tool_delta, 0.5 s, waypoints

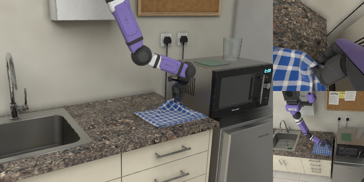R 231 498 1519, 0 100 -3, -17 3 99, 0, tips 17 44 119, 21 59 122, 5 58 124, -12 50 120, -28 52 106. Base. Camera 1451, 0 28 96, 100 -1 0

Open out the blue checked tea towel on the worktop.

R478433473501479518500t505533479i498473488m501486493r499500500l500501500 B500500500
